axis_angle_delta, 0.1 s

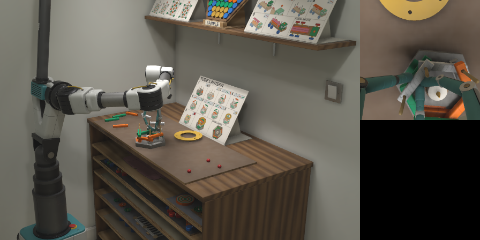R 493 -249 71, 0 0 -100, -86 -52 0, 10, tips 0 -20 199, 4 5 199, -8 4 199. Base. Camera -819 -2055 863, 60 73 -32, 77 -63 0

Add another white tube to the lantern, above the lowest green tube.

position: 0.0 0.0 -0.1; gripper: 0.0; thumb: 0.0 0.2 0.0; index: 0.0 -0.1 0.0; middle: 0.1 0.0 -0.1
base: 0.0 0.0 0.0
